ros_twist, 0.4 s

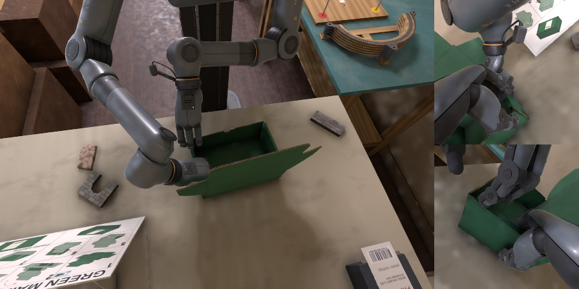R 569 -144 827, -1 4 -100, -9 99 5, 3, tips 17 38 122, 24 57 124, 6 58 122, -14 58 120. L 467 -155 906, 12 -2 -99, -98 13 -12, 39, tips 17 -19 123, 26 -74 125, 6 -75 125, -15 -75 121. Base. Camera 827 -145 1520, -45 10 -89, 20 98 1

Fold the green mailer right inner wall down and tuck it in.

right_twist: {linear: {x: 0.000, y: 0.000, z: 0.000}, angular: {x: 0.00, y: 0.00, z: 0.00}}
right_gripper: {position: 0.000}
right_thumb: {thumb_x: 0.000, thumb_y: 0.000, thumb_z: 0.000}
right_index: {index_x: 0.000, index_y: 0.000, index_z: 0.000}
right_middle: {middle_x: 0.000, middle_y: 0.000, middle_z: 0.000}
right_ring: {ring_x: 0.000, ring_y: 0.000, ring_z: 0.000}
left_twist: {linear: {x: -0.006, y: 0.015, z: -0.059}, angular: {x: -0.01, y: -0.02, z: 0.00}}
left_gripper: {position: 0.040}
left_thumb: {thumb_x: 0.000, thumb_y: 0.000, thumb_z: 0.000}
left_index: {index_x: 0.000, index_y: 0.000, index_z: 0.000}
left_middle: {middle_x: 0.000, middle_y: 0.000, middle_z: 0.000}
left_ring: {ring_x: 0.000, ring_y: 0.000, ring_z: 0.000}
cmd_vel: {linear: {x: 0.000, y: 0.000}, angular: {z: 0.000}}
